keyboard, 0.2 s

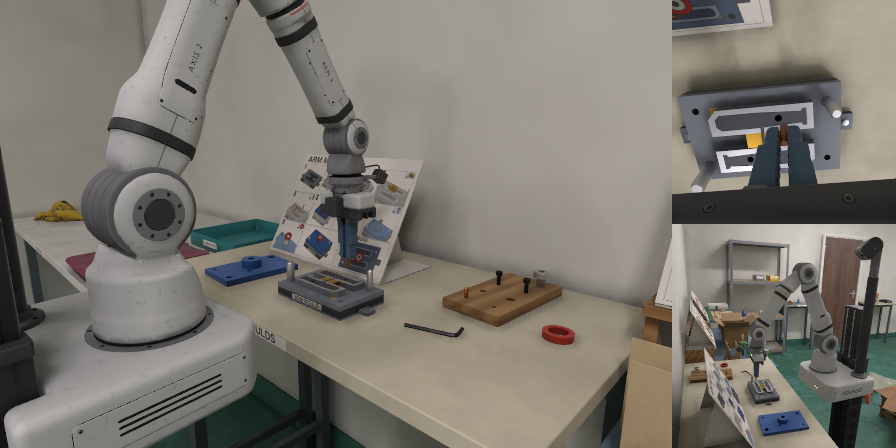R 20 245 871, 1 100 -1, 67 -1 -74, 6. Camera 344, 0 21 98, 100 2 0

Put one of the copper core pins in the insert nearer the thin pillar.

> a4 f15 w2 x6
